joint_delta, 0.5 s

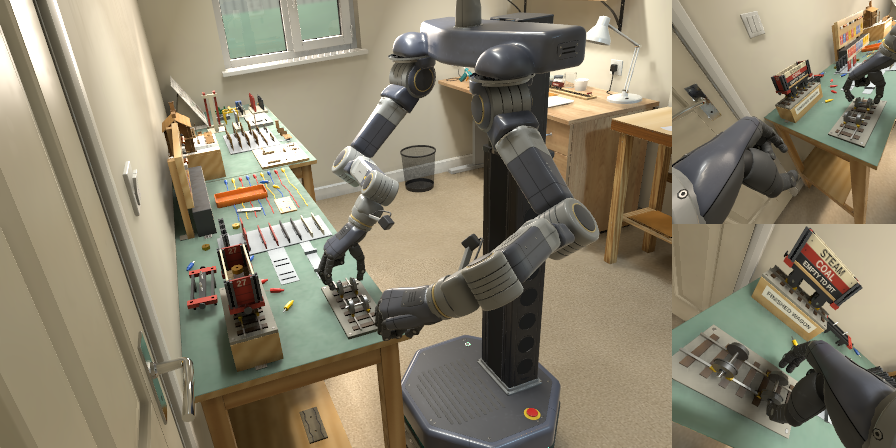R joints -10 46 -72 81 7 -90 80, 441 116 55, 0 0 -100, 100 -3 0, 56, tips 15 11 125, 24 82 126, 7 82 125, -10 41 65, -22 40 58. L joints 80 54 -56 62 96 -89 -58, 451 448 141, 3 -40 -92, -83 51 -25, 18, tips 15 -24 124, 15 -69 125, 6 -43 74, -10 -40 66, -22 -39 60. Torso joints 613. Base. Camera 732 1147 719, -24 -87 -43, -94 32 -11

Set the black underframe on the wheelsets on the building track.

R487572546562557399472501t500500500i500500500m500500500r500500501l501500501 L500500500500500500500499t500500500i500500499m500500500r500500500l500500500 B500500500
